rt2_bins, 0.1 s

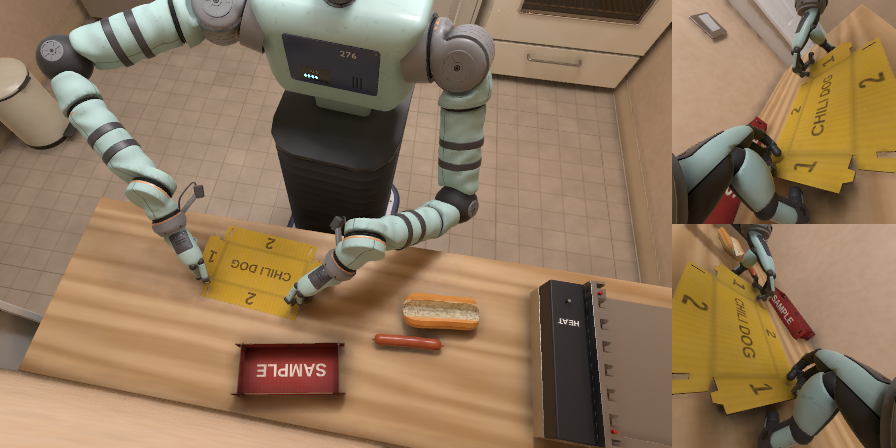R 501 -176 865, 12 11 -99, 72 67 16, 29, tips 14 10 91, 13 68 91, 5 37 63. L 495 56 865, 12 -11 -99, -74 65 -16, 29, tips 14 -10 91, 13 -68 91, 5 -37 62. Camera 704 181 1703, -41 -12 -90, -27 96 -1

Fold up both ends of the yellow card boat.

0 128 133 129 120 137 127 164 128 128 128 128 128 128 128 128 128 129 123 129 136 136 128 165 128 128 128 128 128 128 128 128 128
